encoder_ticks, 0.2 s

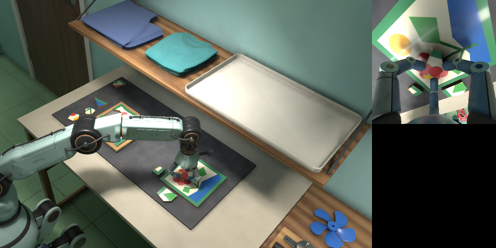R joints 45 46 38 10 86 109, 502 -446 33, 1 1 -100, -89 -45 -1, 36, tips 0 -26 133, 22 14 133, -23 13 132. Torso joints 13. Base. Camera -240 -985 1178, 58 44 -69, 66 -75 7
2557,2573,2475,2166,3029,3286,36,0,-26,133,22,14,133,-23,13,132,13,0,0,2048

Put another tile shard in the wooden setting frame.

2542,2535,2543,2164,2997,3233,21,0,-18,129,11,6,127,-11,8,126,13,0,0,2048
